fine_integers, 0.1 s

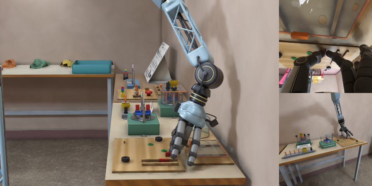R 523 -465 26, -43 3 -90, -18 -98 6, 0, tips 0 -13 176, 30 110 168, 0 10 178, -30 111 167. Camera 5 -1648 484, 31 93 -20, 95 -31 0
52322,-46488,2578,30362,-3010,-6843,36,0,-1335,17605,3034,11007,16818,0,1032,17823,-3034,11083,16731

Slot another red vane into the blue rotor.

52300,-46594,2560,30331,-3011,-6836,0,0,-534,17305,3034,10460,17148,0,-168,17323,-3034,10383,17231
